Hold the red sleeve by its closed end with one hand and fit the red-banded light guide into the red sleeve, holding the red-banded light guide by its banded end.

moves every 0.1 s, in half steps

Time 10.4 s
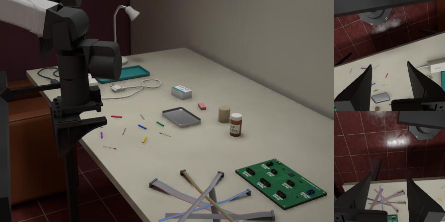C524 R446617471499600499471500596075 L401612617500600499470501595075

R500500500500500500490 L500500500500500500490
R519504515497510497500 L520504501500506497500
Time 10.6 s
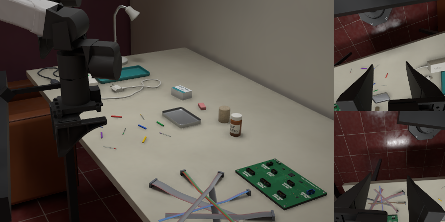C524 R446617471499600499471500596075 L401612617500600499470501595065

R547512536491524492480 L552510502501514492487
R574520568487536488500 L585520505501522489500
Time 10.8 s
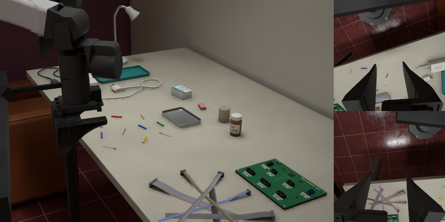C524 R447618473499600499473501596068 L402613617500600499471501596055

R596530602485544483471 L616530507502528485490
R604536624484550479500 L628542510503530482500
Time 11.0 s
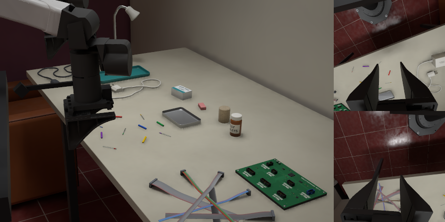C524 R452620480500600496479504598046 L409614616502600498477502597045

R598538635487552477490 L627548514503530482491
R585538639490552477500 L620550515504528483500
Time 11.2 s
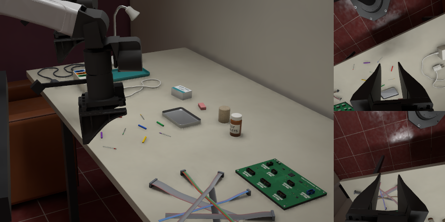C524 R458622490504600493487507599036 L417618617505600498482503598036

R576540641493550477490 L614550512504528483490
R569544645494548476500 L614556512504528483500
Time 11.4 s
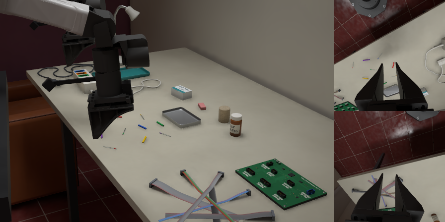C524 R462625500507599492495509599026 L424621617507600498488503599026

R566550647496546477500 L611562511505526485500
R560556650497544476500 L611568514505526485500
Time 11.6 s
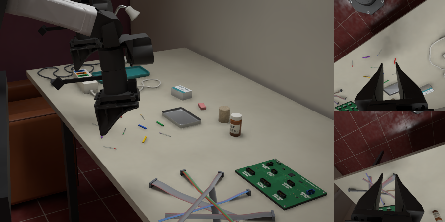C524 R465628511509599490502510600026 L430625617509600498494503600026

R553558651500544476500 L609572518505526485500
R546562652502542475500 L606578521505524485500
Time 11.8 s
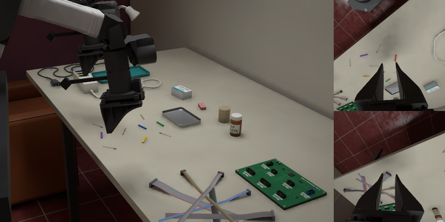C524 R467632521512599489510509599026 L437630618511599498499502600026

R537564651504542475500 L601582521505524485500
R531568654507540475500 L597588519505522485500
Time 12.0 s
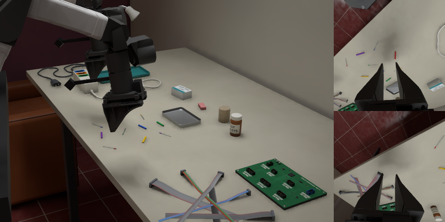C524 R468636532515598489516508598026 L442635618513599498504502600026

R524572655509538474500 L594594516505522485500
R516578654512536474500 L590598514505520485500
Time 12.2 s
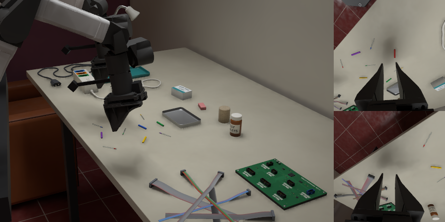C524 R468641542519598490522506597026 L447641619515599498508501600026

R506584649513534475500 L586602513505518485500
R493592629 L564604515505516490500
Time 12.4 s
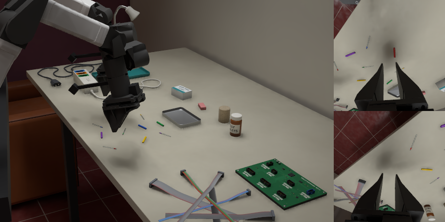C524 R466647552522597491527503596026 L452648619516599498512500599026

R481600599505524485500 L537606518505512496500
R478596562501518492500 L513594518504508502500
